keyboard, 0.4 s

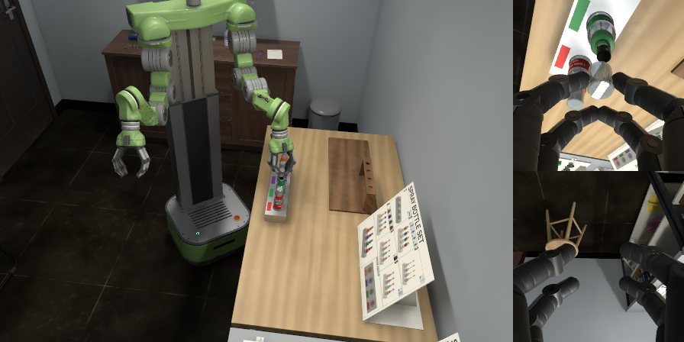R -420 965 1120, -2 87 -50, 100 0 -4, 40, tips 18 -28 146, 18 28 147, -18 28 146, -18 -28 146. L 124 1070 1262, 11 96 -25, 95 -3 32, 18, tips 19 19 146, 18 -15 146, -18 -5 145, -18 6 145. Base. Camera 1254, 1 65 76, 100 -2 0

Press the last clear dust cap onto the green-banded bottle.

L> d2 w1 x15
